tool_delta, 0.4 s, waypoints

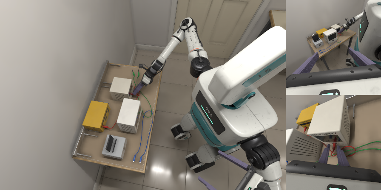R -104 1085 612, -60 73 -33, 13 50 86, 28. L 248 782 79, -58 55 60, 70 -4 71, 128. Camera 1142, -4 88 47, 100 4 0

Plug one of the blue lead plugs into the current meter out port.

R509395427511461462500 L500500500500500500500
